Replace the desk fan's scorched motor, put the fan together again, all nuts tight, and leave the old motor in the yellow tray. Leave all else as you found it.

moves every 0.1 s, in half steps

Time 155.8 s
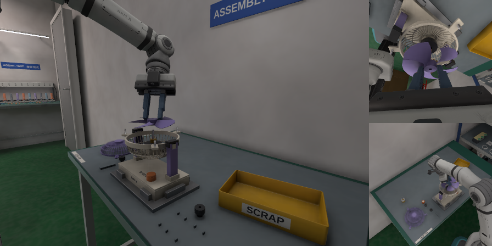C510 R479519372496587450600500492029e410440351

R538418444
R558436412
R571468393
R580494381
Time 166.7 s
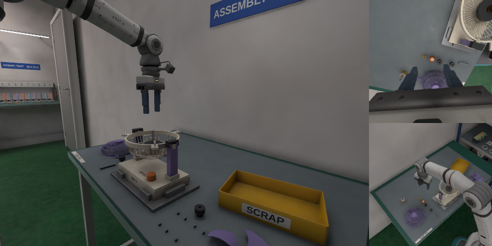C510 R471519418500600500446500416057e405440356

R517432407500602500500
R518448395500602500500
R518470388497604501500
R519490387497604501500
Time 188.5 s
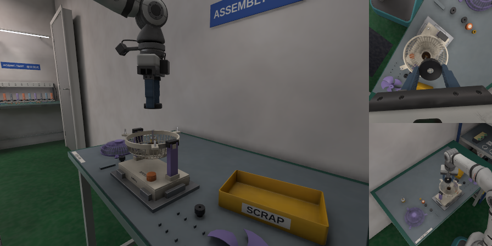C510 R478510380500600500518500598049e398433338

R499478621500592500500
R499504632500596500500
R497520631500596500500
R497538627501596498500
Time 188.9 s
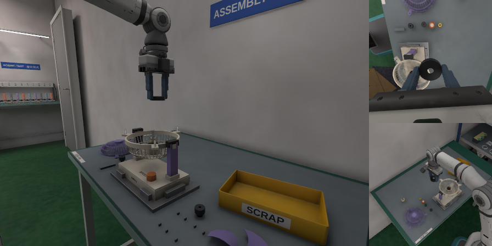C510 R478509406500600499576501566049e406438351

R498556620501596498500
R499576606501596498500
R499594591503596499500
R499610571503596499500
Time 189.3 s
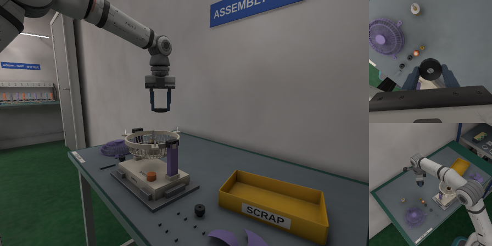C510 R478524429500600499600500502049e413448365

R500620552501596498500
R500628532500596500500
R499628519500590500500
R499614508501566498500
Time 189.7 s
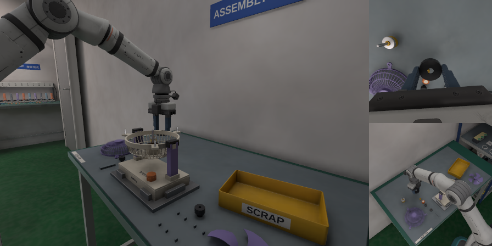C510 R478550437499600499579500439049e419458375

R499592502501538498500
R500562500503516499500
R501538498
R501514498500500500500
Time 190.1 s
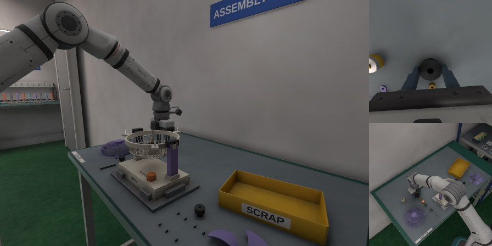C510 R478565438500600500567500426049e422462378

hold
hold
R500500500500500500500
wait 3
R500500500500500500510
R500500500500500500508
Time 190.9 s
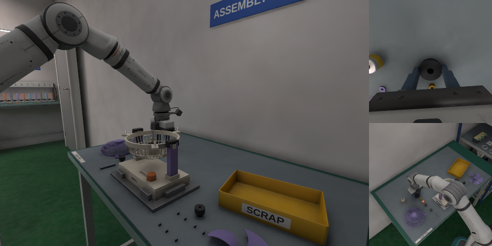C510 R478565438500600500567500426049e422462378

hold
hold
hold
hold
R501472498
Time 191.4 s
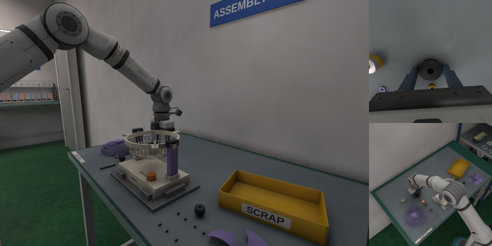C510 R478565438500600500567500426057e422462378

R500440496
R499402482500500500500
R500386463500500500463
R502386434
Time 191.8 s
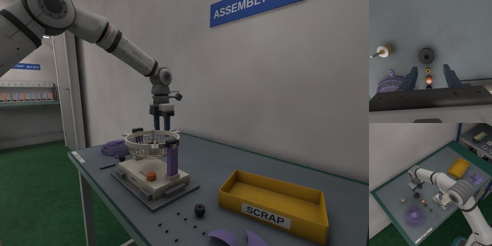C510 R478544432500600501567500426057e418455372

R501400409
R500422390
R501440377
R503456369
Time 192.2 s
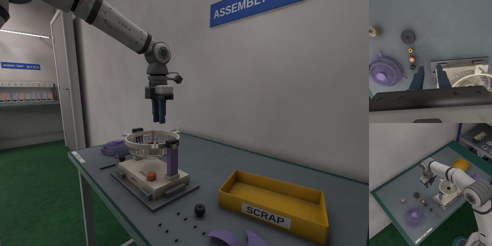C510 R478529409500600501567500426023e410442356

R501468366
R501480366
R502488371497500501500
R501494392
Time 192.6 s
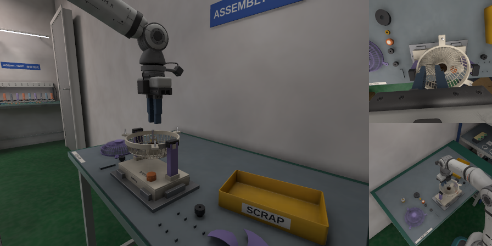C510 R478525382500600501567500426020e403435341

R501498420
R501500457
hold
hold
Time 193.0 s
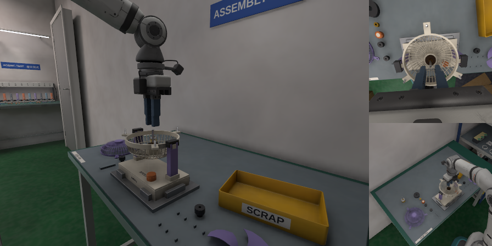C510 R478525374500600500567500426020e400433337

hold
R500520500
R500538500
R502548501
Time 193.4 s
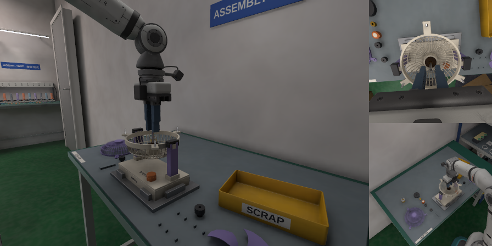C510 R478530374500600500567500426020e402434338

R502542501
R500532500
R500516500500500500480
R498506499
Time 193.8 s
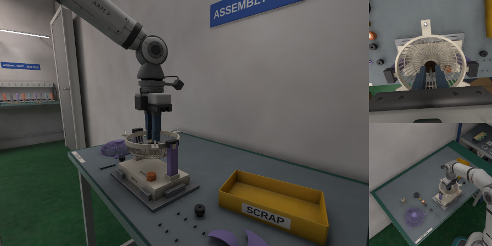C510 R479535374500600500567500426020e404435339

hold
hold
hold
hold
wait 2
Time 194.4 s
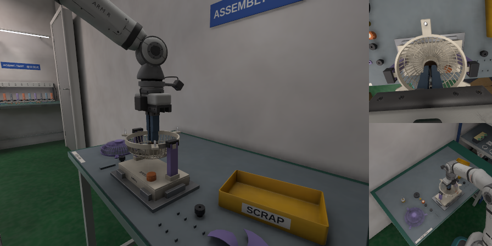C510 R478536374500600500567500426005e404435339

R501474498
R501450498
R500434500
R502432501
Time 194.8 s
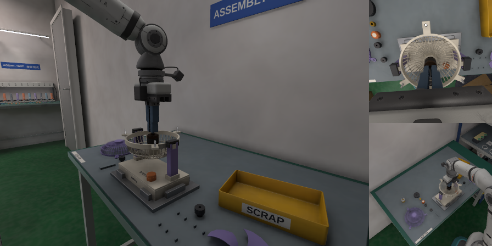C510 R478527374500600500567500426005e401434338

R502432501
R505438498
R530454486
R562472472
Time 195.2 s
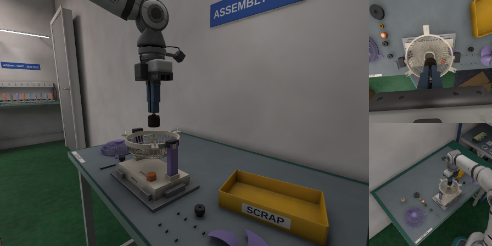C510 R481515373500600500567500426005e400433336

R596488456
R616496446
R624504441
R627510440
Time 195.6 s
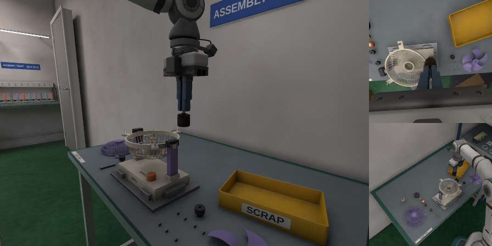C510 R503513362499600500567500426005e416440337

R626518442
R624528441
R619542443
R613558447
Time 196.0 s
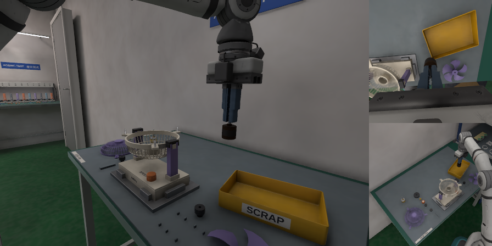C510 R529519350499600500567500426005e438455335

R596580456
R577596465
R547592481
R521574491
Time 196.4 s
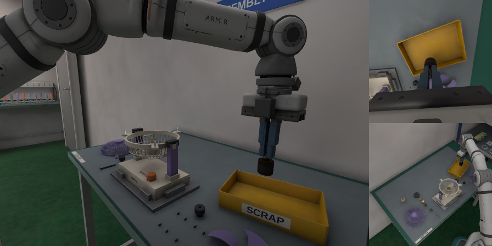C510 R545537342499600500567500426005e454474332

R504540500
R500512500
hold
hold
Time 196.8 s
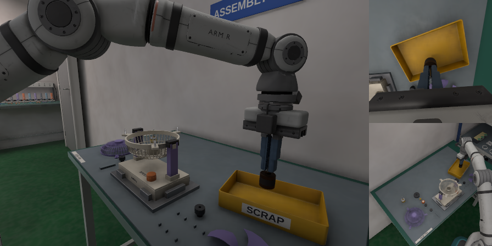C510 R546542342500600500567500426005e455475332

R500522500
R500546500
R500560500
R498554499
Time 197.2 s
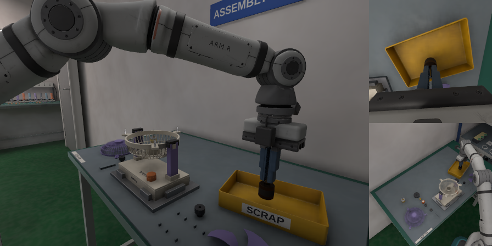C510 R546550342500600500567500426005e455476332

R498532499
hold
hold
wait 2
R499500502
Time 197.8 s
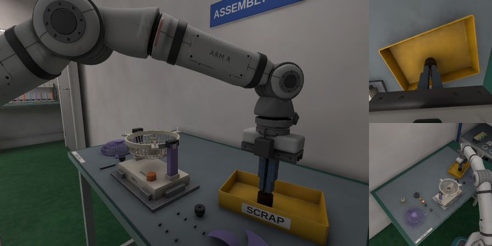C510 R546554342500600500567500426005e456477332

R500502500502500501500
R500504500
R500508500
R500510500
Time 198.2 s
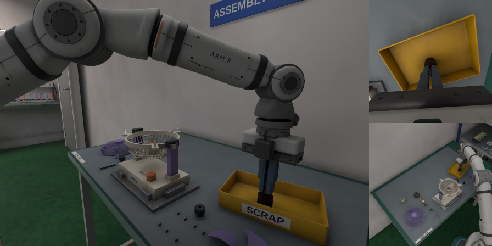C510 R546555342500600500567500426005e456478332

R500498500
hold
hold
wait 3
R500500500500500500515
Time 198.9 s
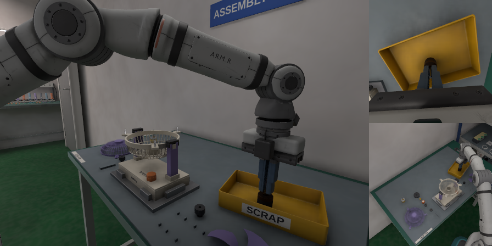C510 R546555342500600500567501426005e456478332

hold
hold
hold
hold
hold
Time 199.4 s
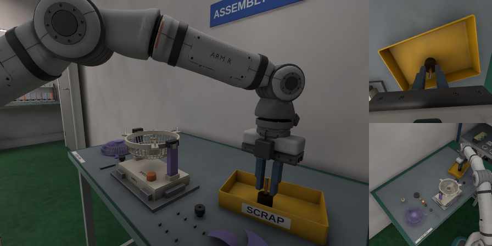C510 R546555342500600500567501426020e456478332

R500470500
R500442500
R499424502
R496432505
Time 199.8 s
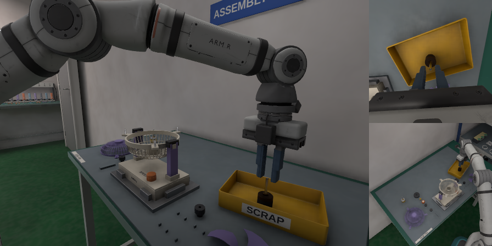C510 R546545342500600500567500426020e455475332

R482450527
R462468556
R442482588
R428492606
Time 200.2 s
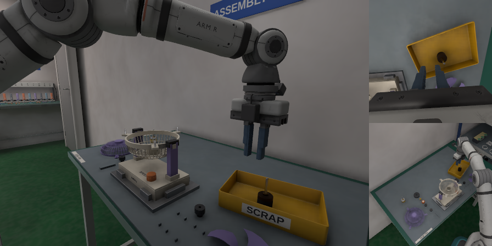C510 R539537353500600500567500426020e449467337

R421498617
R419498618
R420498618500500500500
R420498618
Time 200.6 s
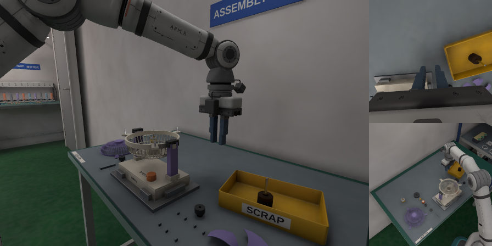C510 R522537378500600500567500426020e438458347

R420500618
R421500617
R421500617
R421498617
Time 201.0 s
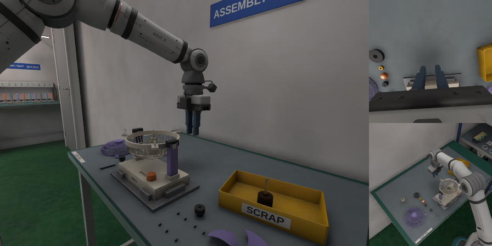C510 R506537402500600500567500426020e429454357

R419498616
R421500617
R420500618
R420500618
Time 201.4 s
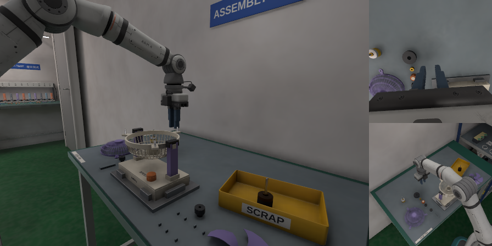C510 R489537427500600500567500426020e422455368

R420502618
R421506617
R422514615
R427522608
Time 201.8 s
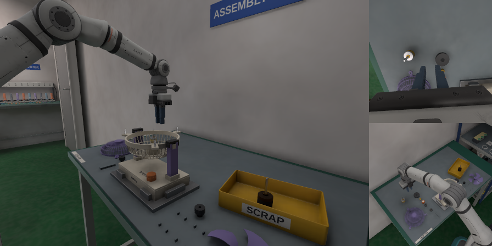C510 R472538452500600500567500426020e416460381

R445534581
R466540551
R484528522
hold
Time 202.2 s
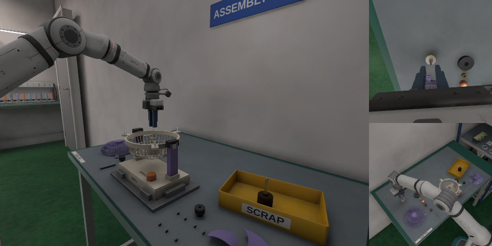C510 R464545464500600500567500426020e414466389

hold
hold
hold
hold
R503518499
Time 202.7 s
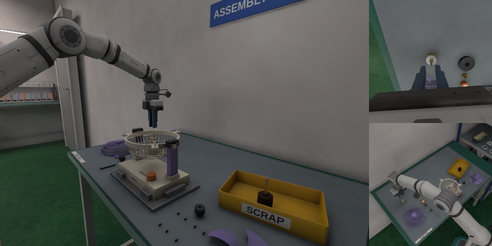C510 R464545464499600500567501426020e414466389

R505538498
R505548498498500499500
R501544498
R498530499
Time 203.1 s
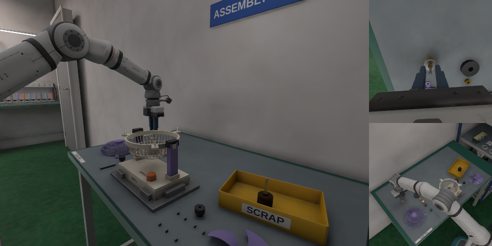C510 R464554464500600500567500426020e415469391

R500516500500500500480
hold
R500502500
hold
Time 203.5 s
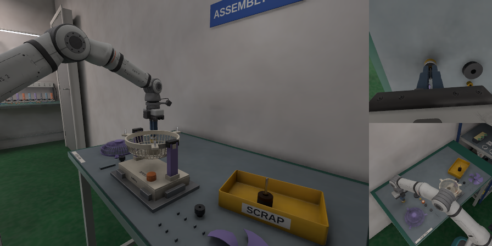C510 R464556464500600500567500426006e416470391

hold
hold
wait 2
R500470500
R501438498
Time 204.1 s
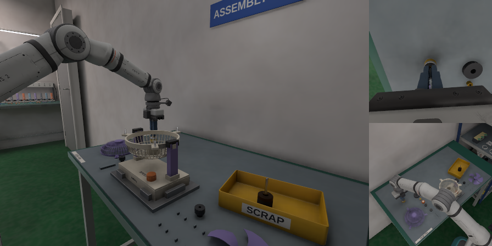C510 R464555464500600499567500426005e415469391

R502398496
R502378490
R503366482
R504366474
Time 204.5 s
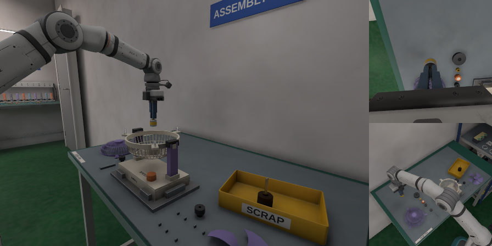C510 R465531462500600500567500426005e413463386

R506368464
R509374452500500500500
R512380436
R513390421
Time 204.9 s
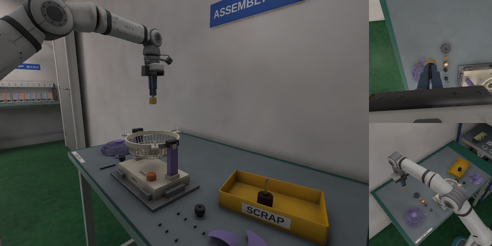C510 R466504452500600500567500426005e411455378

R515404407
R516420394
R519436382
R520452374
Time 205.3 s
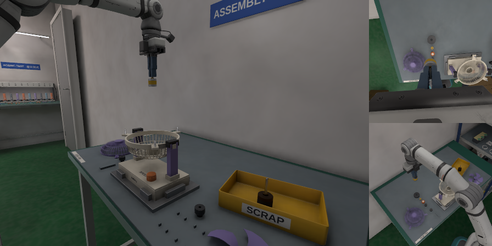C510 R470487430500600500567500426005e408444363

R520470370
R520484368
R521502366
R520518368
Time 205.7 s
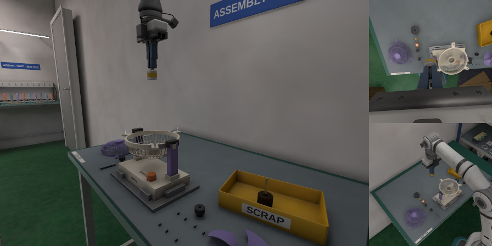C510 R474484402500600500567500426005e401435347

R518544378
R517568390
R515596413
R509614437
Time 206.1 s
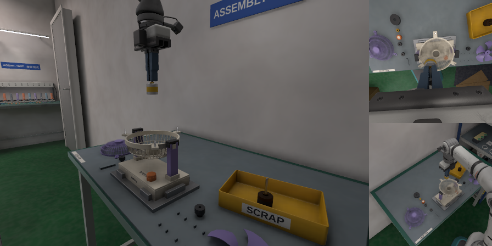C510 R478497379500600500567500426005e396432337

R505626463
R502624479500500500500
R499602491
R500574496
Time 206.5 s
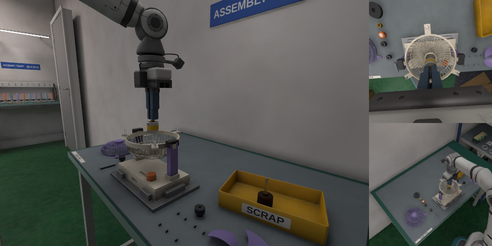C510 R479522374500600500567500426005e400433337

R500538500
R500512500
hold
hold
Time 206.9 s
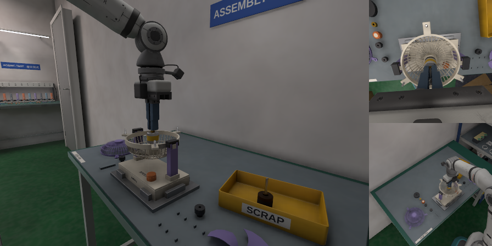C510 R478528374500600500567500426005e401434338

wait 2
R500500500
R500502500
R498506499
R498508499
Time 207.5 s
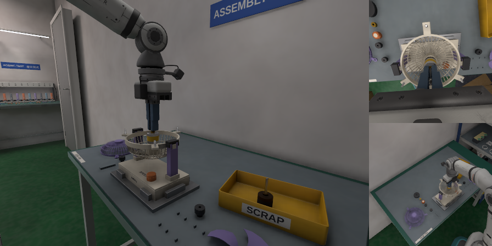C510 R478528374500600500567500426005e401434338

R498510499
R500510500
R500510500
R500510500
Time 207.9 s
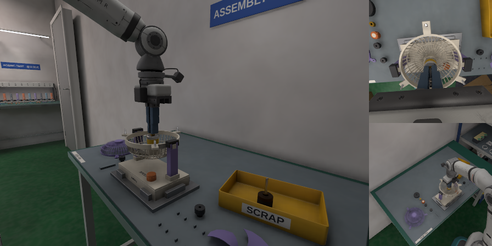C510 R478530374500600500567500426005e402434338

R500512500
R500510500
R500510500
R498510499
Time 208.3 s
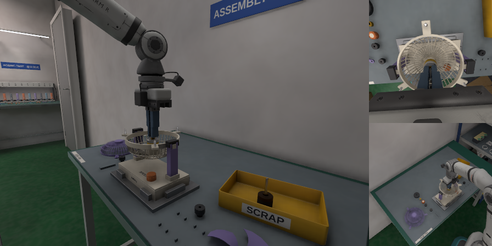C510 R478533374500600500567500426005e403434339

R500510500
R500510500
R500510500
R499510497
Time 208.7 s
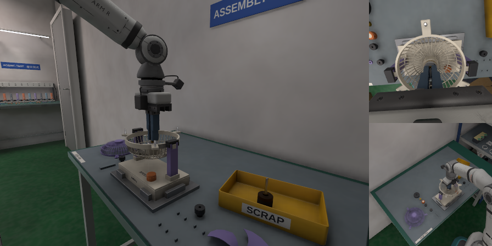C510 R479535374500600500567500426005e404435339

R499508497
hold
hold
R500500500
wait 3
R500500500500500500515
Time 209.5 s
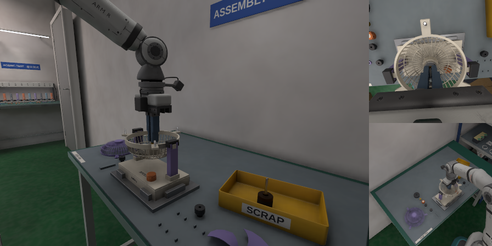C510 R478536374500600500567500426005e404435339

hold
hold
hold
hold
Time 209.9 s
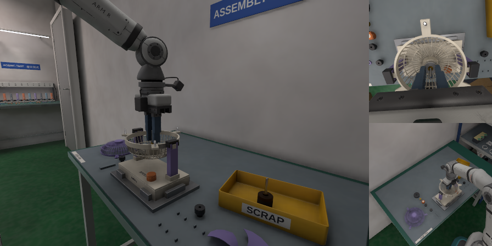C510 R479536374500600500567500426020e404435339

hold
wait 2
R500472500
R499444502
R498436510
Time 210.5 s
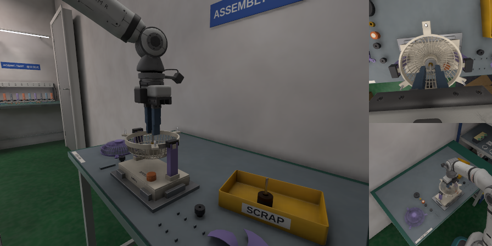C510 R478529374500600500567500426020e402434338

R500448526
R501470565
R499486606500500500537
R499502632
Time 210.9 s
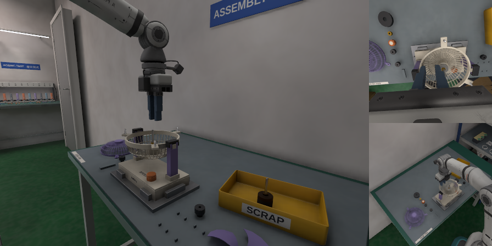C510 R478523390500600500567500426022e403435342

R498510640
R498524640
R497538637
R499558627
